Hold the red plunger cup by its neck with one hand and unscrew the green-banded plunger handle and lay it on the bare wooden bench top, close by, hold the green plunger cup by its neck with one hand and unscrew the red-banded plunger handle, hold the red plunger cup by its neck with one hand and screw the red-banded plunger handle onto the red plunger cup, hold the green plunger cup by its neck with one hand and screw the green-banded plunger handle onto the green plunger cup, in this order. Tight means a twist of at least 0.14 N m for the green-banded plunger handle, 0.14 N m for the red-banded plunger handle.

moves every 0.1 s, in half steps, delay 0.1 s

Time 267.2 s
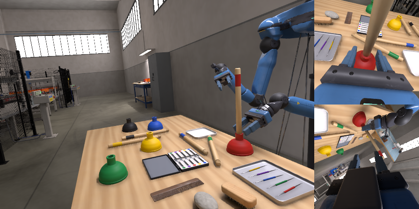C509 R594526506478543412584462461047e664557555 L585567441413545479476499597056e714560451

R445572433516490513500 L556482500562474510500
R443572432515490515500 L536496492584464512500
R443574432515488515500 L522502484593460512500
R444574435517488515500 L515498483594458510500
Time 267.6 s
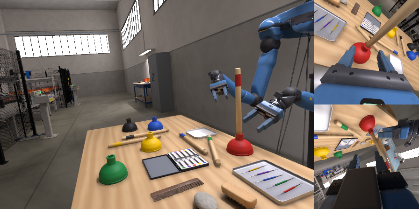C509 R583541491481550416590474465047e660556550 L597563441414548484461456581066e724560451

R444574435516486517500 L514496482595458508500
R445572433514486516500 L512494481593456507500
R445572433515486515500 L506492480591454507500
R445570436515486515500 L502492479592454505500
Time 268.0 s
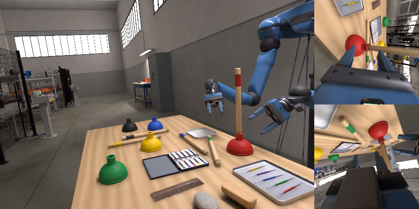C509 R569560475485559421596490474047e649551542 L600563437414550492449414507066e725560452

R453560447511488513500 L499492477593454503500
R467544460509492509500 L494490477593452503500
R481524479506496505500 L492488476591452502500
R492506494 L491488478590452499500
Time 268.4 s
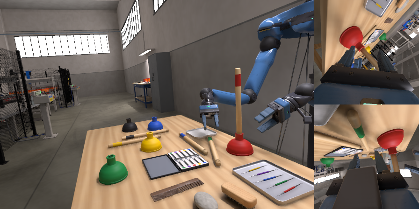C509 R560572464487564424598499482047e642546537 L599561431414551498463435434066e721560452

R498500499 L490488479590450499500
L487488477590450499500
L486490479591450498500
L483492480590450495500
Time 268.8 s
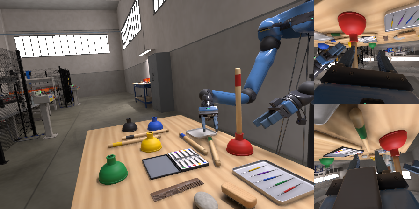C509 R559572464486564425598500482047e641546537 L597558427415552502491488401066e717560451

L484494483590452495500
L483494485590450495500
L484496487589450494500
L485496490587452493500
